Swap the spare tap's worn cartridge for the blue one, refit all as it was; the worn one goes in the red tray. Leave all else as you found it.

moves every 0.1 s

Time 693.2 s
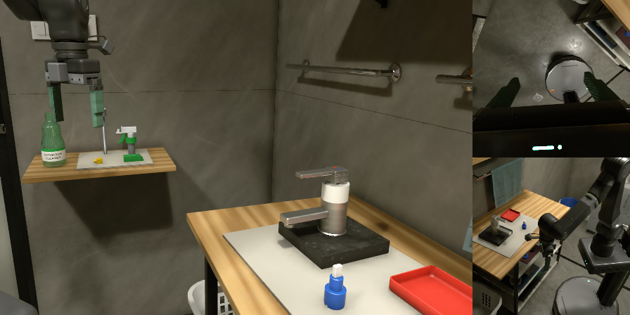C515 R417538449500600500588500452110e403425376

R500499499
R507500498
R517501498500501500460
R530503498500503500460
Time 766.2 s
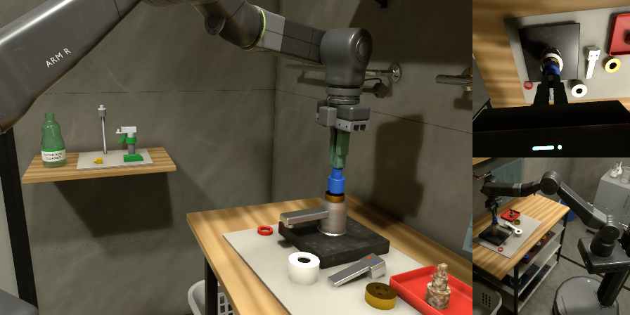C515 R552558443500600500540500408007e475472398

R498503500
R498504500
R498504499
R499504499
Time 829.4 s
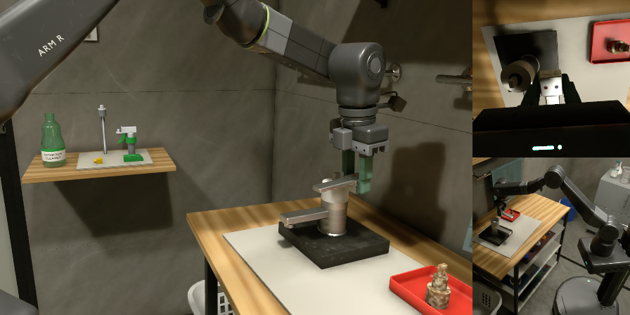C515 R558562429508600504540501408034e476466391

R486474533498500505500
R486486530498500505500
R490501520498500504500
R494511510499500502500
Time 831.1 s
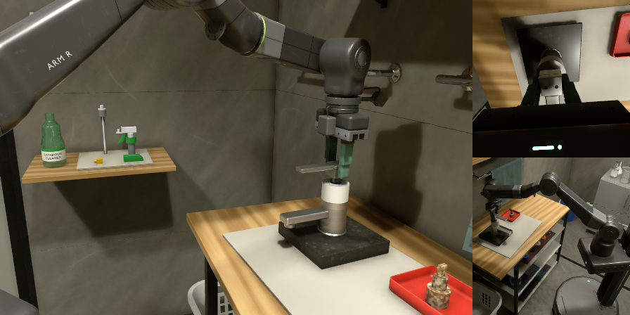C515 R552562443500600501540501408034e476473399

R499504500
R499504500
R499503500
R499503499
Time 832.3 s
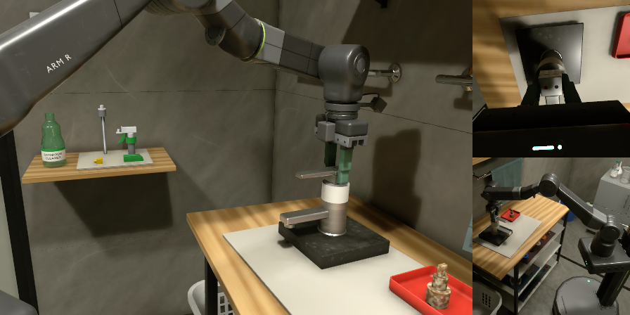C515 R552565443500600501540500408034e477475400

R500500500500500500500
R499500500
hold
hold
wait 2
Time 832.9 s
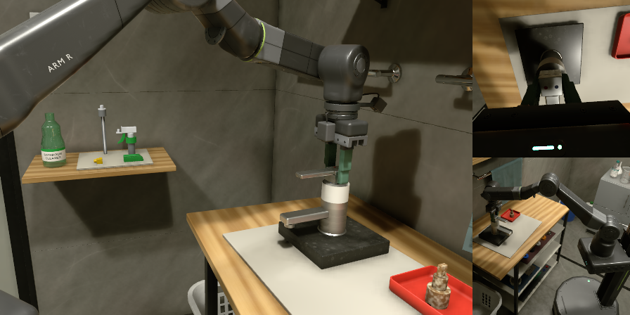C515 R553565443500600501540500408034e476474400

R499499499500500501500
R499498499
hold
hold
R499498499500500500500
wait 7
R499499499500500500526
hold
hold
hold
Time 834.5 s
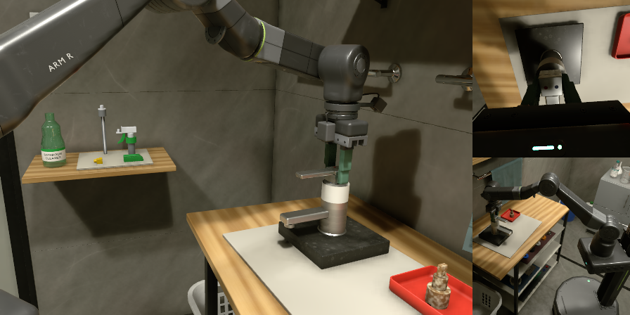C515 R553565443501600501540500408034e476474399

hold
R498499500
R498497500
R498489500
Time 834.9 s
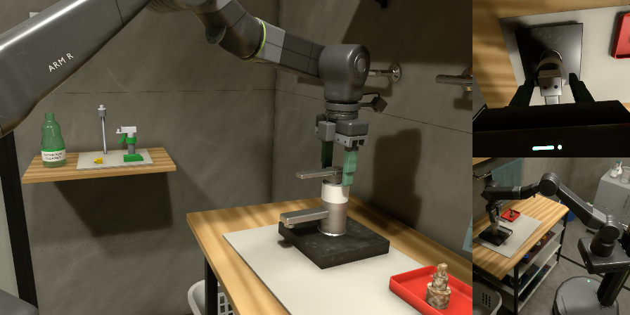C515 R553565443500600500540500408060e476474399

R498480499500500501500
R496475498
R493474495500500500540
R483474489500500500540
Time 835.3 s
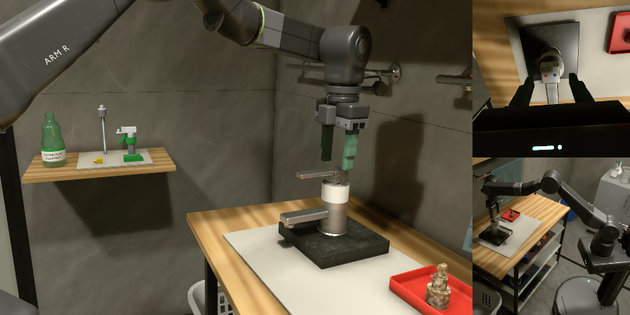C515 R551555442500600501540501408060e474469397

R473475482500500500540
R467477478500500500540
R467481478500500500540
R473487482499500500531
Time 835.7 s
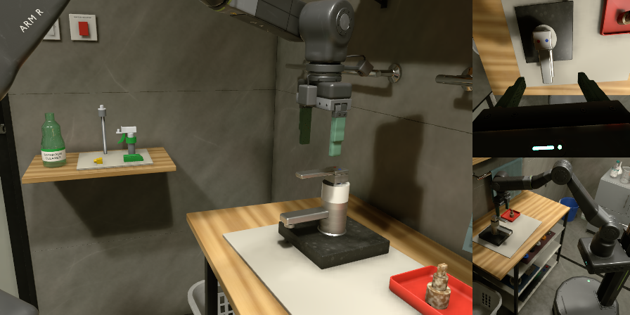C515 R539546433500600501540501408099e464452390

R481491487
R490496494
hold
R499499500
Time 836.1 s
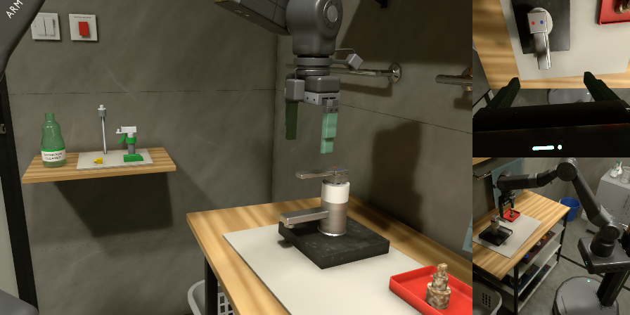C515 R534544430500600500540500408110e460448387

hold
hold
hold
hold
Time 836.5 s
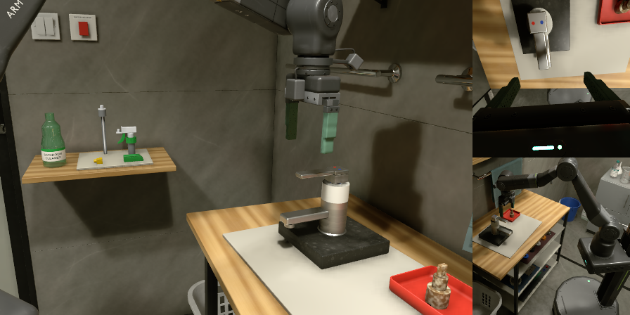C515 R534543430500600500540500408110e460448387

hold
hold
hold
hold
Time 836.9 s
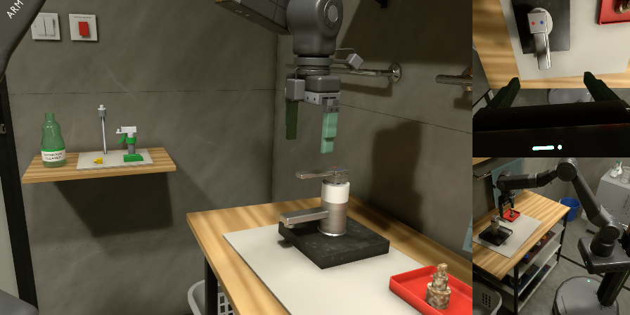C515 R534543430500600500540500408110e460448387

done
